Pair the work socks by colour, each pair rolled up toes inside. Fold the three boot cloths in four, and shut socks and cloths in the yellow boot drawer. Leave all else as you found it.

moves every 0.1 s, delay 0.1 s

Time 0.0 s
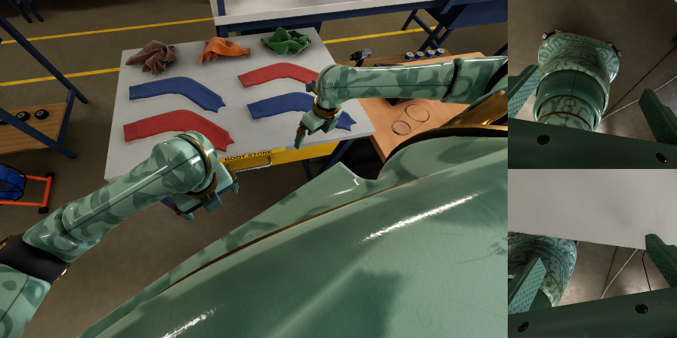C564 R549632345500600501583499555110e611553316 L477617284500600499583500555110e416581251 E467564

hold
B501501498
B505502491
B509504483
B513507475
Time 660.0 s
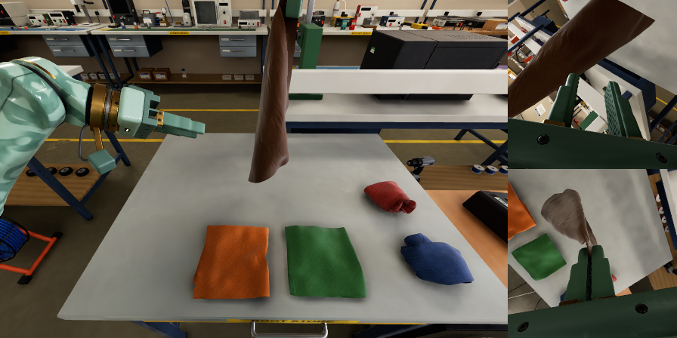C543 R516506343500596527531475592002e563488286 L475551332580548536440564548030e387567274 E500543

R500499499501513503500 L502497499488491494500
R501499499501513503500 L502497499488492493500
R500500499501513504500 L502496500488492493500
R500500500500513504500 L502496500487492493500
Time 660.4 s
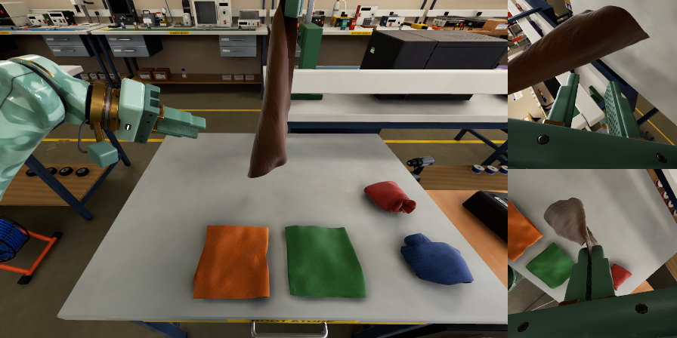C543 R516506343500596528547475585002e563487285 L476550332580547538442576530030e387566274 E500543

R501499500500513504500 L502496499487493493500
R500499499501513504500 L502497499487493493500
R500499499501513504500 L502496499487492493500
R500499499501513504500 L502496499488492493500
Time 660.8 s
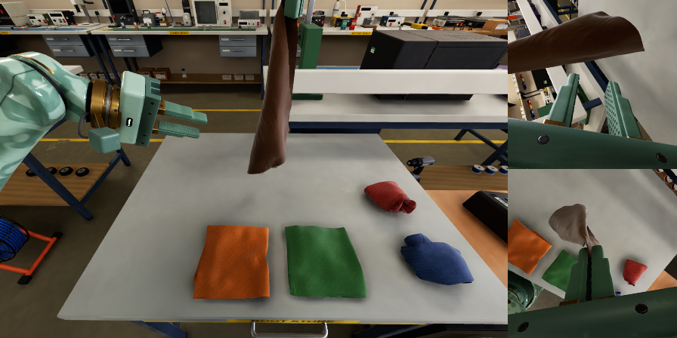C543 R516506343500596529564478573002e564486284 L477548332581546538448585507030e386564274 E500543

R500499499501513504500e502502502 L502496500488493492500
R500499499500513504500 L502496500487493492500
R500500500500512504500 L502497499488493493500
R500500499501508503500 L501498499493496496500
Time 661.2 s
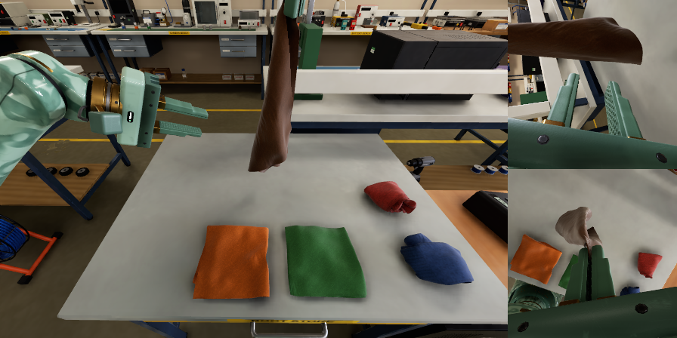C543 R516506343500596529579482559002e564486284 L477547332581544538459590485030e385563274 E500543

L501498499
R501499499500500500500
hold
hold
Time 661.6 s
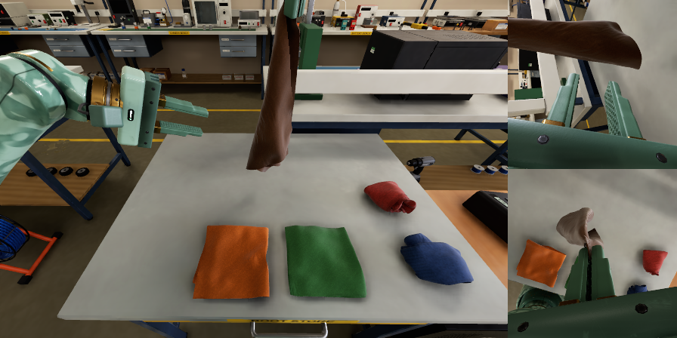C543 R516506343499595530582483555002e565485283 L478546332582543538461590480030e385563274 E500543

hold
hold
hold
hold
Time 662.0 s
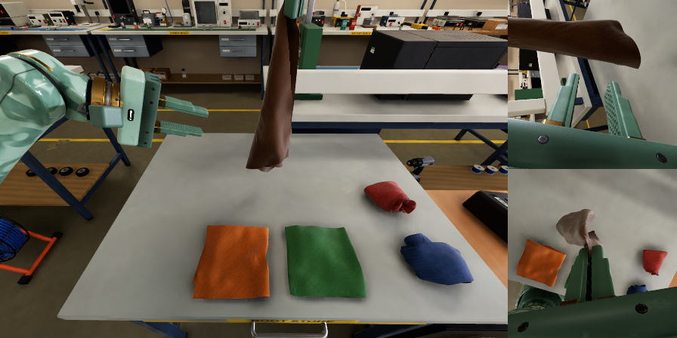C543 R516506343500595530582483555002e565485283 L478546332582543538461590481030e385563274 E500543

hold
R500499500500506502500 L501498499495497497500
R499499500500512503500e498503502 L501497499489493494500
R499499499500514504500 L501497499487492493500
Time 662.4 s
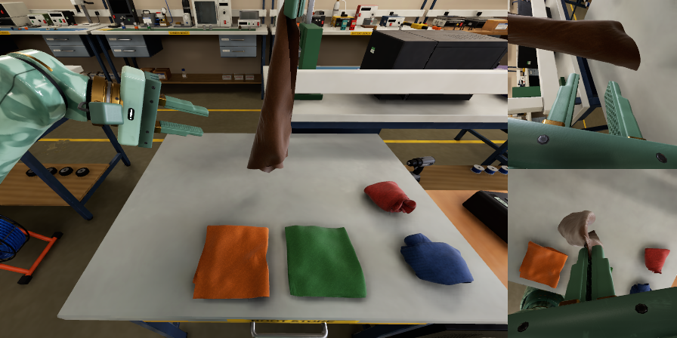C543 R516506343500596530587485548002e564486284 L478546332582543539466590472030e385562274 E500543

R500500499501513504500 L502497499487493493500
R501499499501513504500 L503496500487493493500
R501499499501513504500 L503496500487492493500
R500499500501513504500e500502502 L502497499487492492500
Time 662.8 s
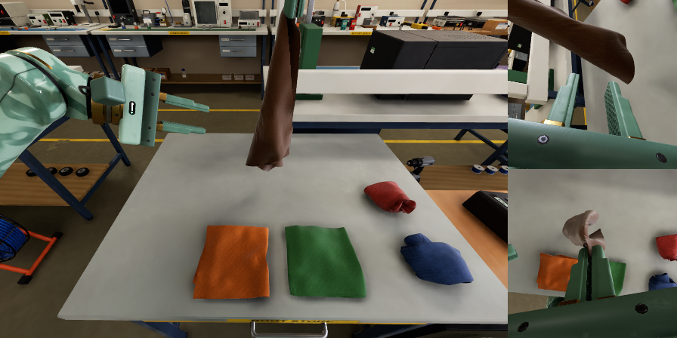C543 R516506343500595530594490532002e564485283 L479545332582542539478586453030e385561275 E500543

R500499500501513505500 L502497499487493492500
R500500499500513505500 L502497500487493493500
R500499499500513504500e500501500 L502497499487493493500
R500499499501513504500 L502498499487494492500
